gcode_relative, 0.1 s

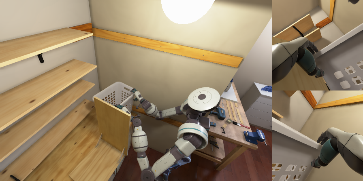R 688 -129 1322, 63 -46 -63, 49 -40 78, 85, tips 21 5 153, 30 111 155, 6 110 154. L 738 165 1318, 87 -11 -47, -47 7 -88, 86, tips 21 -5 153, 30 -111 154, 6 -112 155. Camera 279 963 2312, 26 -74 -62, -92 -38 8

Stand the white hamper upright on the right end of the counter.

T1 G91 G1 X-1.3 Y0.5 Z5.7 A0.0 B0.0 C0.0 S85.5
T2 G91 G1 X0.0 Y0.1 Z5.7 A0.0 B0.0 C0.0 S85.7
